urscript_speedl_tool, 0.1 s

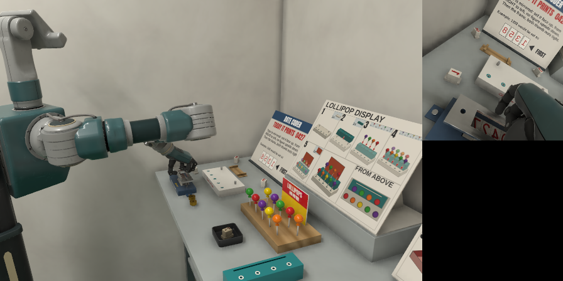R -134 528 1194, -3 99 13, 96 -1 29, 26, tips 16 19 107, 16 75 108, 6 45 62, -10 43 56, -22 42 51. Base. Camera 1377, -1 31 95, 100 4 0

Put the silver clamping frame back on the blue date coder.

speedl(in_tool([-0.002, -0.002, 0.025, -0.02, -0.01, 0.00]), a=5)
rq_move(228)
set_thumb([0.000, 0.000, 0.000])
set_index([0.000, 0.000, 0.000])
set_middle([0.000, 0.000, 0.000])
set_ring([0.000, 0.000, 0.000])
set_little([0.000, 0.000, 0.000])
set_base([0.000, 0.000, 0.00])
